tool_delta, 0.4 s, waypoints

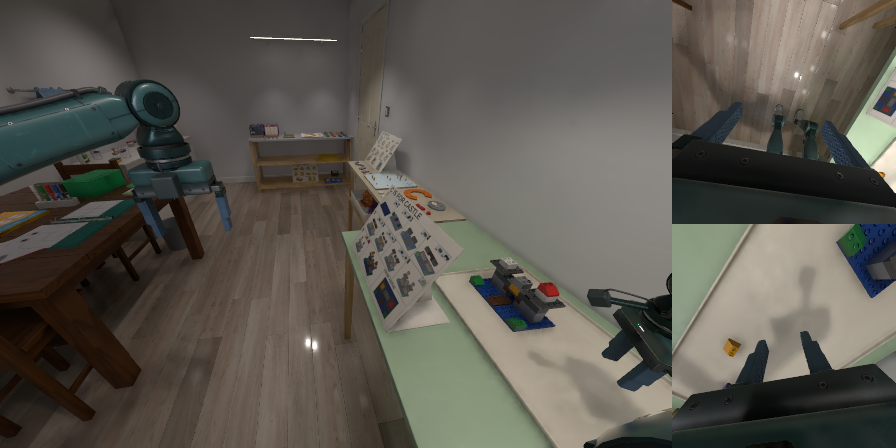R 532 445 225, 1 100 0, 42 -1 91, 46. L -274 224 371, 0 100 0, 98 0 19, 110. Base. Camera 569, 0 51 86, 100 0 0

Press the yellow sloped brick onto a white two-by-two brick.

R482442519501500466500 L500500500
